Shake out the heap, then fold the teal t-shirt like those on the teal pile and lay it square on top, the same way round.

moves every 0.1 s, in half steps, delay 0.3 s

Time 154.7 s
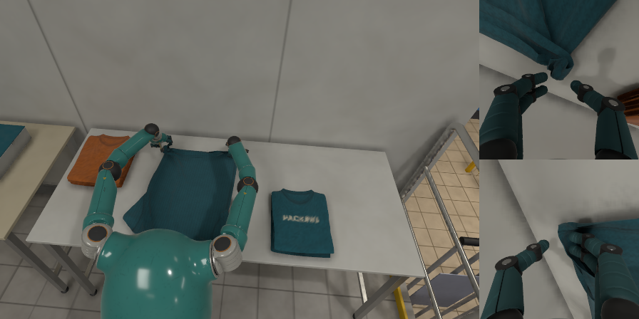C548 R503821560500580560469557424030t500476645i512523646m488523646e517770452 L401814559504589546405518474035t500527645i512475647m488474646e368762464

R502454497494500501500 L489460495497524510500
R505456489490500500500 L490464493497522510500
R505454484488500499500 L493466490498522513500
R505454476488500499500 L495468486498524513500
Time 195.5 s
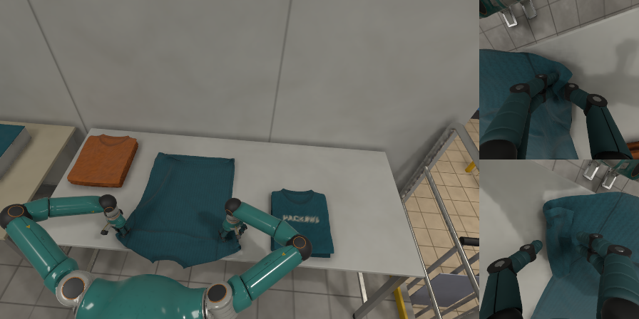C548 R502821422500600500406500466052t500465645i512534646m488534646e560756375 L374823425500600500409500542000t500505645i512493646m488492645e316735390

hold
hold
hold
R498504499t500505500i500495500m500495500
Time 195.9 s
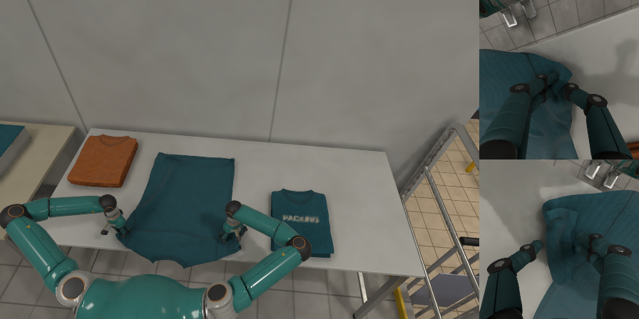C548 R503824422500600500406500466052t500465645i512534646m488534646e560757375 L374823425500600500409500542000t500505645i512493646m488492645e316735390

R500508500
R500506500
R500502500t500505500i500495500m500495500
Rt500505500i500495500m500495500
Rm500495500
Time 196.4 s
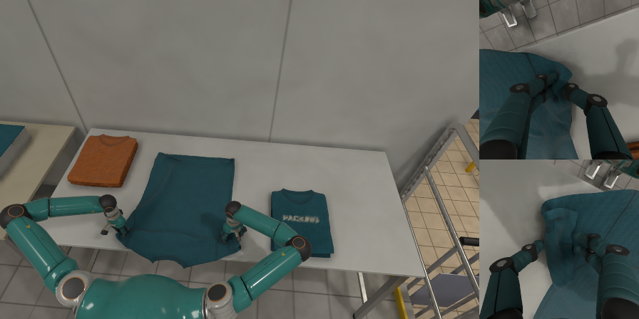C548 R503825422500600500406500466043t500469645i512530646m488530646e560757375 L374824425500600500409500542000t500505645i512493646m488492645e316735390

Rt500504500i500496500m500495500
Rt500504500i500496500m500495500
Rt500504500i500496500m500495500
Rt500504500i500496500m500495500
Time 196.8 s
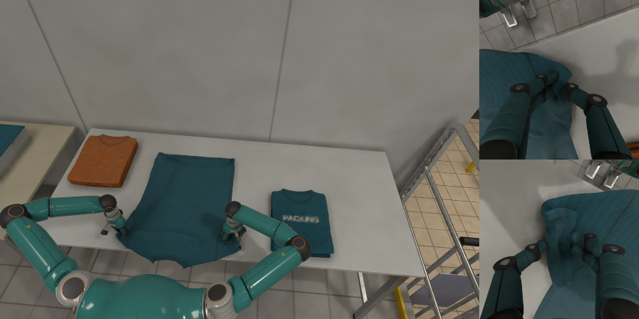C548 R502825422500600500406500466034t500474645i512525646m488525646e560757375 L374823425500600500409500542000t500505645i512493646m488492645e316735390

Rt500504500i500496500m500495500
Rt500504500i500496500m500495500
Rt500504500i500496500m500495500
Rt500504500i500496500m500495500
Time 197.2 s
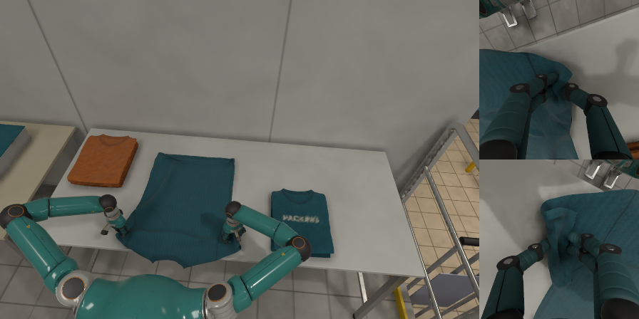C548 R502825422500600500406500466023t500479645i512520646m488519646e560757375 L374823425500600500409500542000t500505645i512493646m488492645e316735390

Rt500504500i500496500m500495500
Rt500504500i500496500m500495500
Rt500504500i500495500m500495500
Rt500504500i500495500m500495500
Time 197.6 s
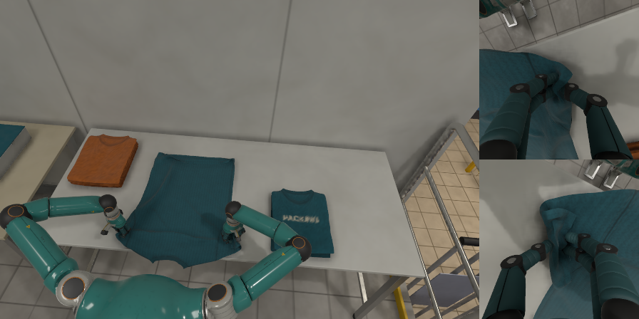C548 R502825422500600500406500466014t500484645i512516646m488513647e560757375 L374823425500600500409500542000t500505645i512493646m488492645e316735390

Rt500505500i500495500m500494500
Rt500505500i500495500m500494500
Rt500505500i500495500m500494500
Rt500505500i500495500m500493499
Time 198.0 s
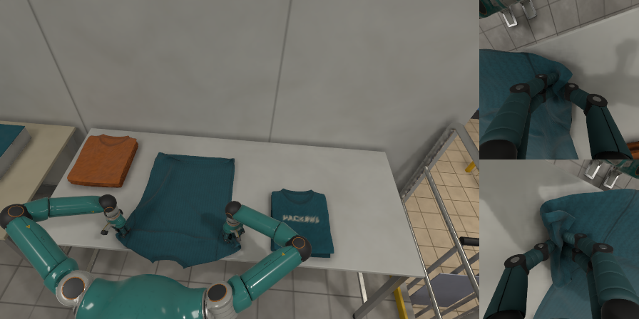C548 R502825422500600500406500466005t500488645i512511647m488508647e560757375 L374823425500600500409500542000t500505645i512493646m488492645e316735390

Rt500506500i500494500
Rt500502499i500494499
Ri500493499m500496498
Rt500510496i500493497m500491496
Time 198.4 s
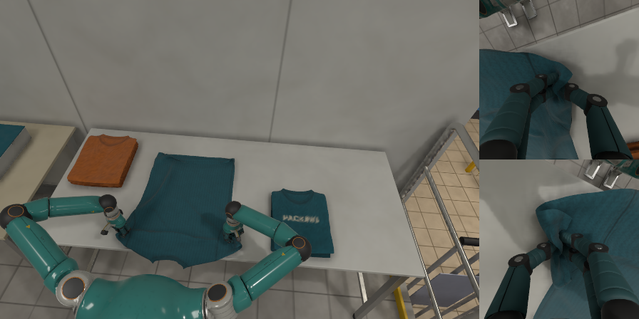C548 R502825422500600500406500466000t500490647i512508648m488506648e560757375 L374823425500600500409500542000t500505645i512493646m488492645e316735390

Rt500522489i500486492m500483491
Rt500532481i500479487m500475486
Rt500533479i500476486m500473484
hold
Ri500477487
hold
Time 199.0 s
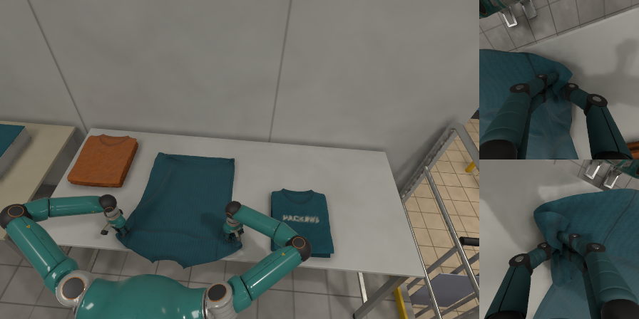C548 R502825422500600500406500466000t500491646i512504647m488505648e560757375 L374823425500600500409500542000t500505645i512493646m488492645e316735390

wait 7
R503490500
R506478502
R512468504
R517464507499500502500
R521466508
R523470512
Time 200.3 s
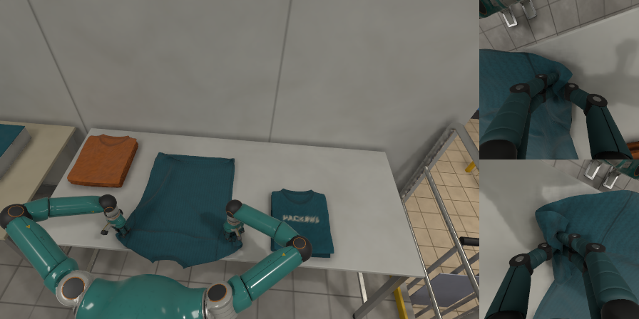C548 R504821422500600500406500465000t500491646i512504647m488505648e560756374 L374824425500600500409500542000t500505645i512493646m488492645e316735390

R523476512
R520482510
R511492505
R503498502
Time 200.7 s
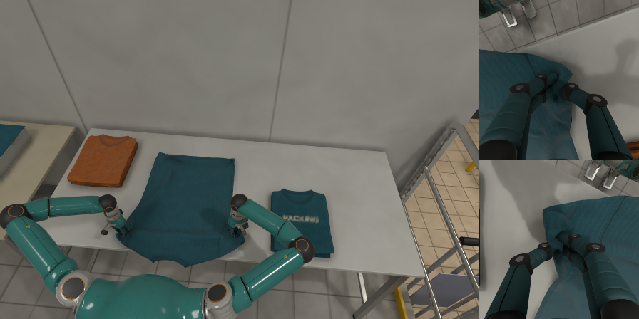C548 R509814424499600500406499465000t500491646i512504647m488505648e561753371 L374823425500600500409500542000t500505645i512493646m488492645e316735390

hold
hold
hold
Lt500474483i500521489m500517492
Lt500490492i500507495m500505497
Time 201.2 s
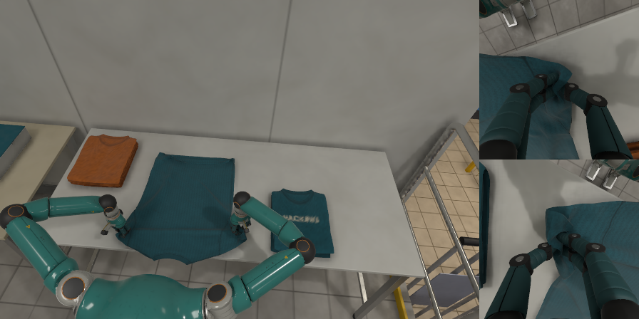C548 R510813425499600500406499465000t500491646i512504647m488505648e562753371 L374823425500600500409500542000t500505645i512493646m488492645e316735390

Lt500514499i500487499m500487501
Lt500525500i500478500m500479501
Lt500527501i500476501m500477502
Lt500518501i500484501m500486501
Lt500506500i500494500m500495500
hold
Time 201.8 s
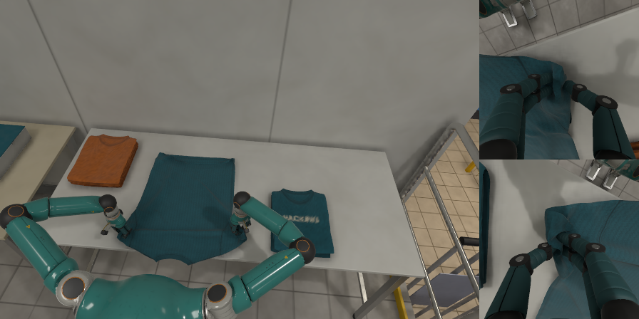C548 R510813425499600500406499465000t500491646i512504647m488505648e562753371 L374824425500600500409500542034t500526645i512475646m488474646e316735390

Li500501500
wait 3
L500486500
L500470500
L500456500
L499450502
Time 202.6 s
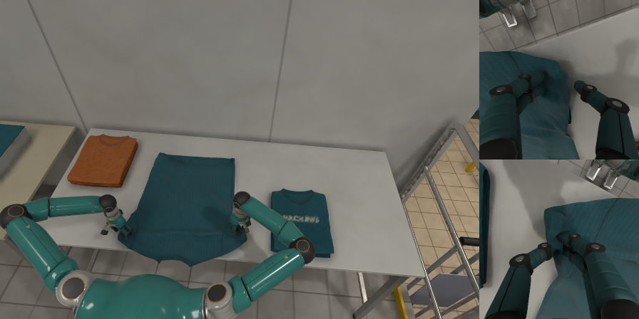C548 R510813425499600500406499465000t500491646i512504647m488505648e562753371 L374824425500600500409500542045t500532645i512470646m488470646e316735390

L496452505500510500500
L495458506499520502500
L493462513499524502500e502486494
L493464517500526500500
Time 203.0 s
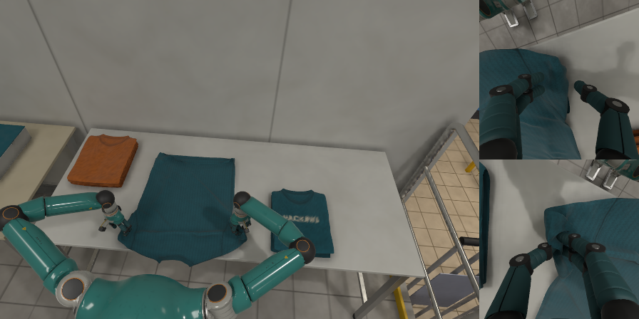C548 R510813425499600500406499465000t500491646i512504647m488505648e562753371 L374813426500600500410500543045t500532645i512470646m488470646e315733387

L492468521500526500500
L490472525500524500500
L491480523500522500500
L494488518500516500500
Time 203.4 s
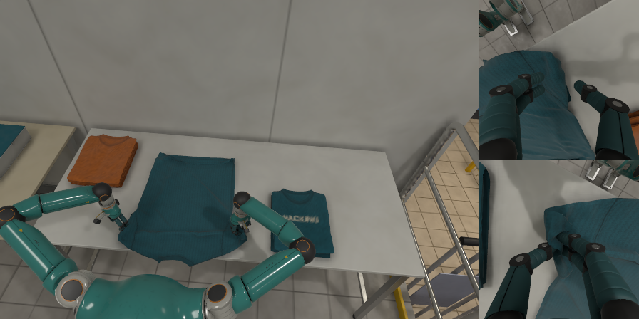C548 R510813425499600500406499465000t500491646i512504647m488505648e562753371 L373805429500600500420500559045t500532645i512470646m488470646e315731385

L497494510500508500500
hold
hold
hold
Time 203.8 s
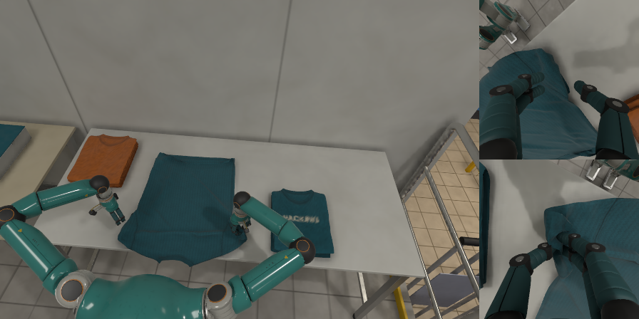C548 R510813425499600500406499465000t500491646i512504647m488505648e562753371 L371801433500600500428501570045t500532645i512470646m488470646e315731386

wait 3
L510506507498498499500t500504500i500496500m500496500
L519512514496494495500t500512500i500487500m500487500
L526516522493490493500t500520500i500479500m500479500
L530520524493490490500t500523500i500476500m500476500
L531526522491490489500
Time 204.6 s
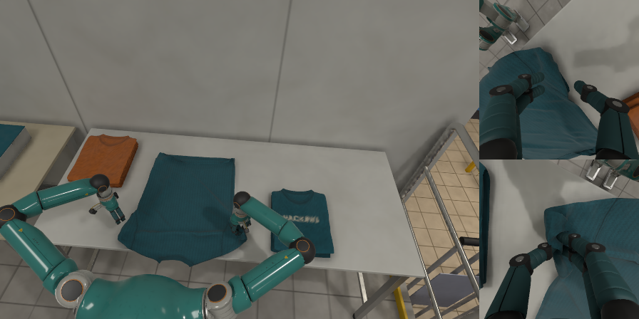C548 R510813425499600500406499465000t500491646i512504647m488505648e562753371 L372802434501600499428502570049t500534645i512468646m488468646e317731388

L529528518491488489500t500509500
L529528514491488489500
L527528510491488489500e516508519
L524530505491488489500
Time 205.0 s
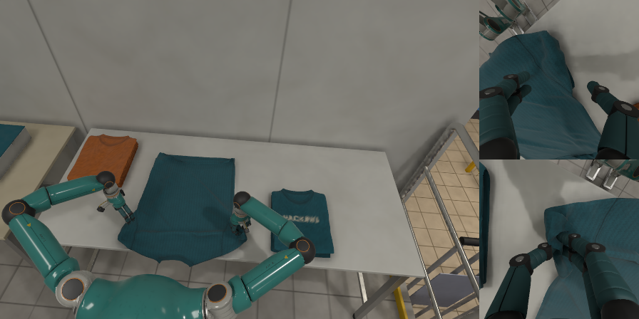C548 R510813425500600500406499465000t500491646i512504647m488505648e562753371 L379807439509599493423512563096t500557645i512444647m488444647e322733394

L522532501494488488500
L520532497496492492500
L518534496
L514530495
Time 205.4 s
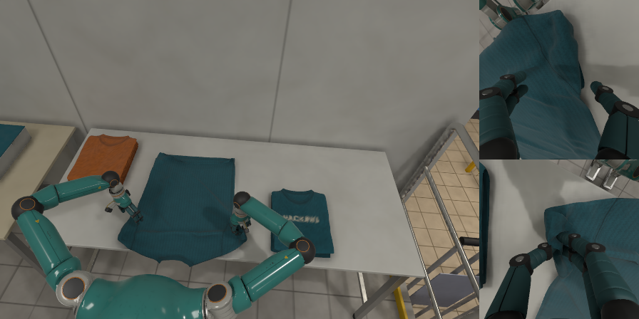C548 R510813425499600500406499465000t500491646i512504647m488505648e562753371 L385813441518597487419522555099t500559645i512442647m488442646e324735398

L512524494
hold
L501504498
hold
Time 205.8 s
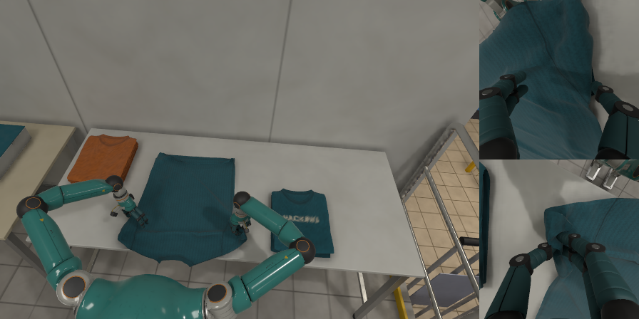C548 R510813425499600500406499465000t500491646i512504647m488505648e562753371 L389820440521597486419525552100t500559645i512442647m488442646e326738401

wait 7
L500502500
L500506500
L503510500
L503512500
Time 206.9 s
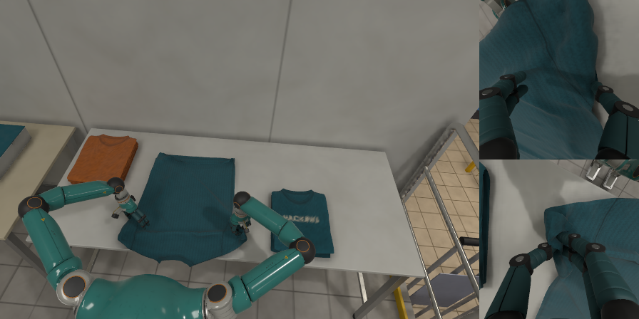C548 R510813425499600500406499465000t500491646i512504647m488505648e562753371 L389821439521597486419525552100t500559645i512442647m488442646e326738401

L503512500
L503510500
L503508500
L500500500
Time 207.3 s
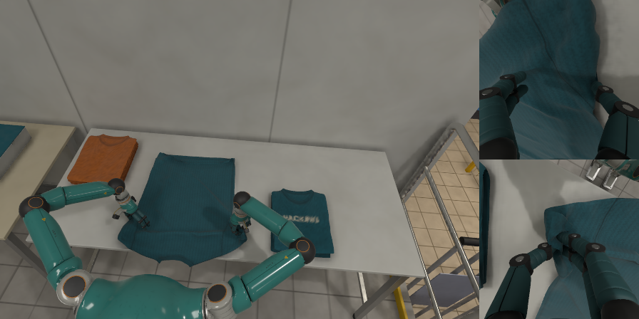C548 R510813425499600500406499465000t500491646i512504647m488505648e562753371 L389823439521597486419525552100t500559645i512442647m488442646e326739401

hold
hold
hold
hold
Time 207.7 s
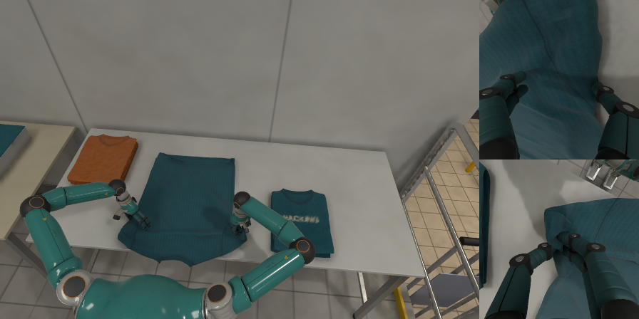C548 R510813425499600500406499465000t500491646i512504647m488505648e562753371 L390824439520597487418524552100t500559645i512442647m488442646e327739402

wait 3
L494502501
L489502505
L483502507
L477502511t500501500
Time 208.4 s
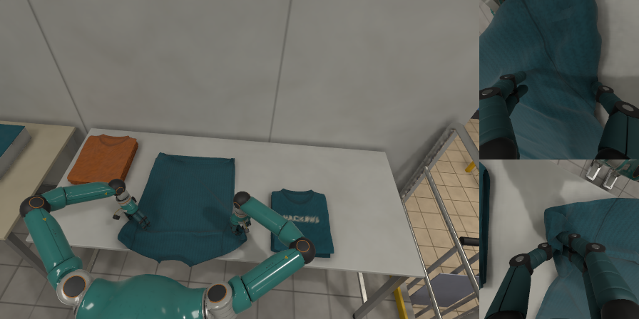C548 R510813425499600500406499465000t500491646i512504647m488505648e562753371 L389824439521597487419525552100t500559645i512442647m488442646e327739402

L476502512
L476502512t500502500
L479502512
L479502515t500503500
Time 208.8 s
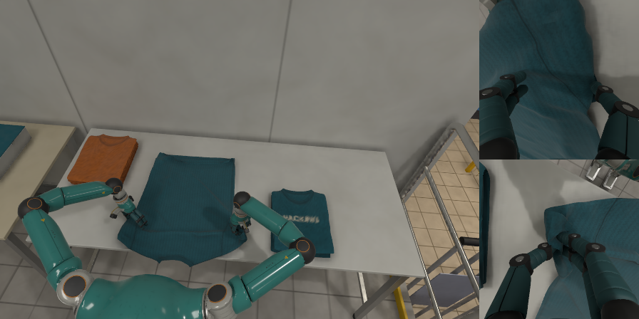C548 R510813425499600500406499465000t500491646i512504647m488505648e562753371 L385824441521597487419525552098t500558645i512442647m488442646e325739401

L479502515
L478502516
L480502518t500503500
L481502519
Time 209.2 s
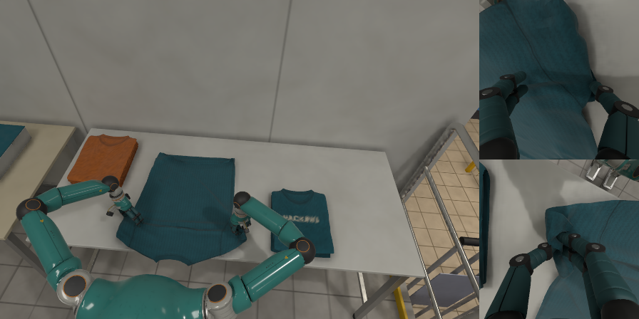C548 R510813425499600500406499465000t500491646i512504647m488505648e562753371 L380824444521597486419525552099t500558646i512442647m488442646e324740400

L483504520t500502500
L483504520
L485502517
L491502513t500502499
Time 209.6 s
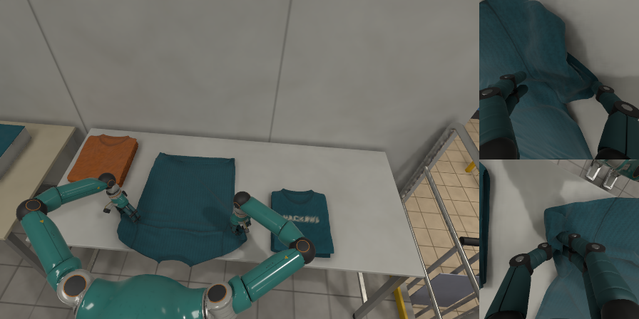C548 R510813425499600500406499465000t500491646i512504647m488505648e562753371 L377824448521597487418525552100t500560646i512442647m488442646e323741400

L494502508
hold
L500502500
Lt500501500
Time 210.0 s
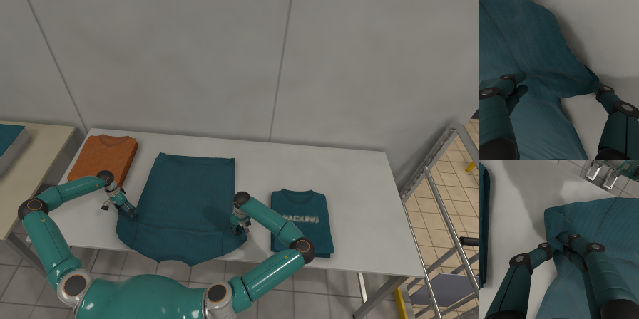C548 R510813425499600500406499465000t500491646i512504647m488505648e562753371 L374824451521597486418525552101t500560645i512442647m488442646e324742401

hold
hold
Lt500500501
hold
hold
hold
hold
Lt500499499
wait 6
Lt500500501
hold
hold
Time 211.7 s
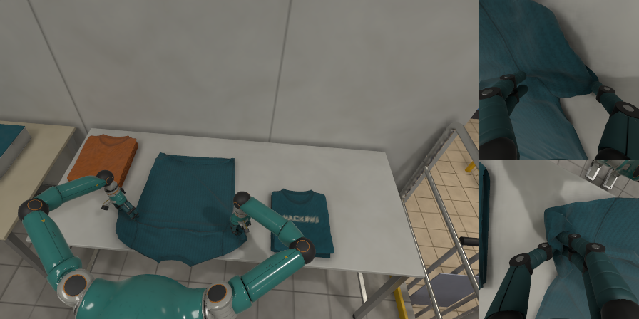C548 R510813425499600500406499465000t500491646i512504647m488505648e562753371 L374824451521597486419525552100t500559645i512442647m488442646e324742401

R498504499 L501482498t500504500i500496500m500496500
R495508496 L504462495t500514499i500488500m500488500
R494510495 L510454490502496501500t500516499i500485500m500485500
R494510495 L517462483502494504500t500511500
R495508494 L528474471503490510500t500505500
R496508495 L541486461507486515500
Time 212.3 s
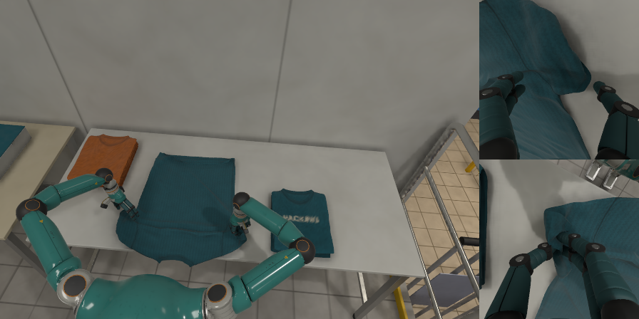C548 R509814425500600500406500465000t500491646i512504647m488505648e562753371 L375817450521597487418524552122t500571645i512431647m488431647e323740399

R498506496 L554492453508486516500
R498506496 L565492448508486513500
R498506499 L569494446508484513500e538468515
R498504499 L569498449505484514500e551464522
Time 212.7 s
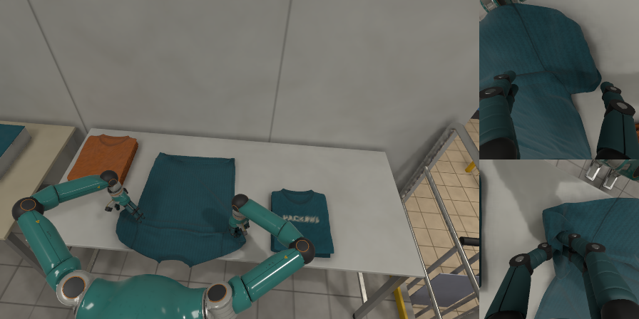C548 R508816423500600500406499465000t500491646i512504647m488505648e562754371 L383813442512599493412514545126t500576645i512426647m488426646e324735398

R498504496 L569500456505486511500e557472527
R498506496 L566500464504486508500
R498506496 L565504468502488504500
R498504496 L565506468500488500500
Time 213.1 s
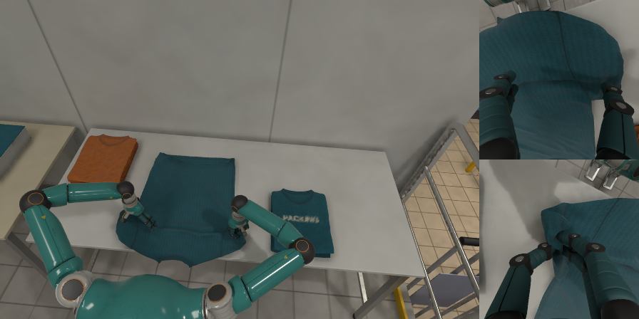C548 R508817423499600500406499465000t500491646i512504647m488505648e562754371 L397813433503600499407504536126t500576645i512426647m488426646e331729401

R500506497 L564510470498488499500
R500506497 L564514473498490499500
R498506496 L566518474498490499500
R498506496 L563518474500488500500
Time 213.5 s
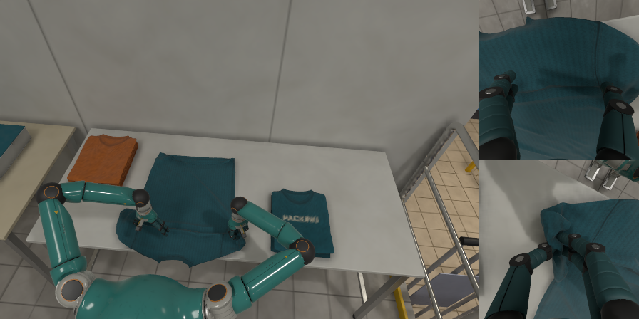C548 R508819422500600500406500465000t500491646i512504647m488505648e562755371 L413814425500600500403500526126t500576645i512426647m488426646e347726408

L554518480500490500500
R500502497 L541514485500494500500
L520508492
R500500500
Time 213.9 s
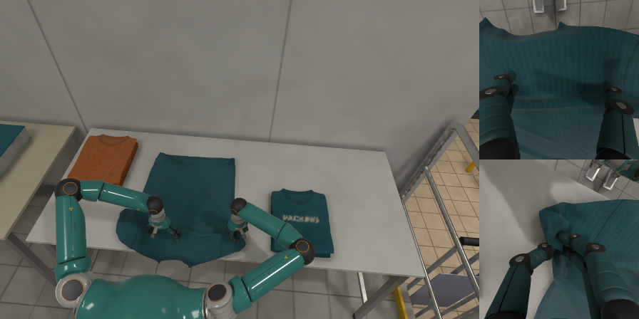C548 R507820422500600500406500465000t500491646i512504647m488505648e562755371 L426818420500600500402500518126t500576645i512426647m488426646e360726412

L500500500500500497500
hold
hold
hold
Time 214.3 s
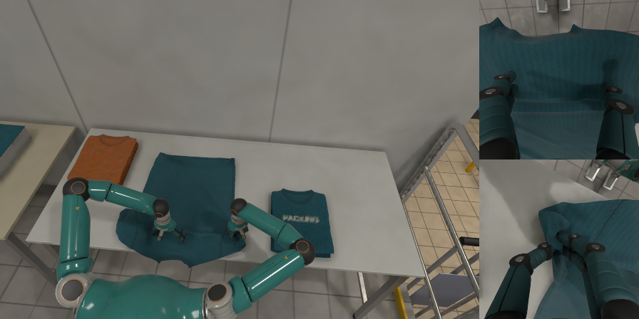C548 R507820421500600500406500465000t500491646i512504647m488505648e562755371 L429819419501600500401501517126t500576645i512426647m488426646e363727413

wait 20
L500510500500504500500
L500522503500508503500e511506505
L500526503500510503500e515508506
L502524501500508500500
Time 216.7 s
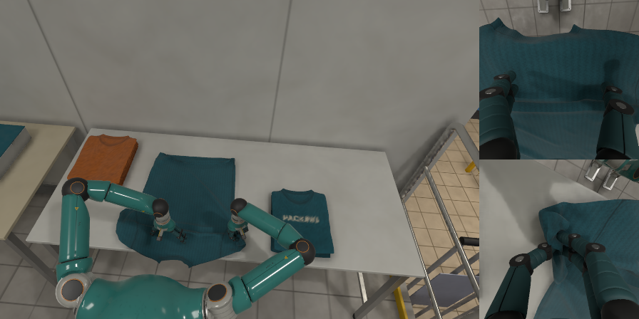C548 R507820421500600500406499465000t500491646i512504647m488505648e562755371 L429820419501600500402501518126t500576645i512426647m488426646e363727413

L500516500500504500500
L500504500500502500500
hold
hold
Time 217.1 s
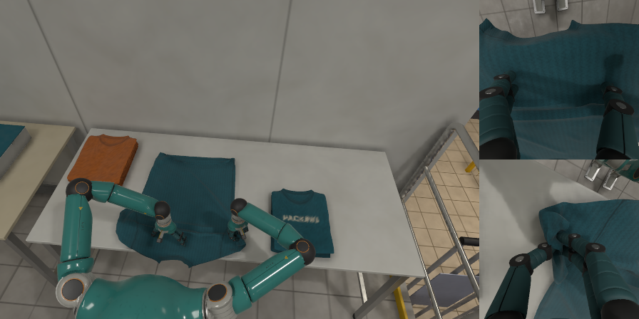C548 R507820421500600500406499465000t500491646i512504647m488505648e562755371 L429825419500600500403500523126t500576645i512426647m488426646e365729415

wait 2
L500502500
L500504500
L500508500
L500510500
L498512499
